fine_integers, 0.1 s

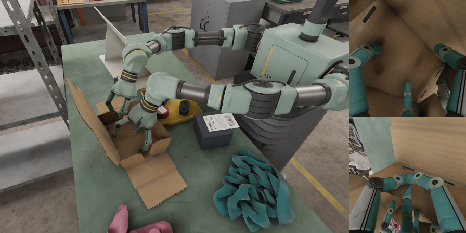R 722 -205 899, 51 22 -83, -81 47 -36, 1, tips 0 -9 144, 6 1 143, -11 4 145. L 706 -82 892, 44 -12 -89, 86 -23 46, 105, tips 0 60 147, 52 -31 147, -53 -31 146. Base. Camera 809 388 1460, -36 -61 -71, -87 49 3
72162,-20545,89886,-13727,21615,-1149,97,0,-856,14359,561,94,14256,-1057,374,14469,70633,-8185,89212,21678,16697,4051,10521,0,6032,14659,5211,-3051,14668,-5251,-3128,14628,0,0,0

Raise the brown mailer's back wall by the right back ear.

72131,-20475,87990,-13828,21743,-1034,0,0,42,13858,-611,-341,13527,646,-311,13433,70580,-8229,87420,21697,16710,4034,11982,0,6052,14656,5652,-4330,14591,-5553,-4393,14526,3,1,1
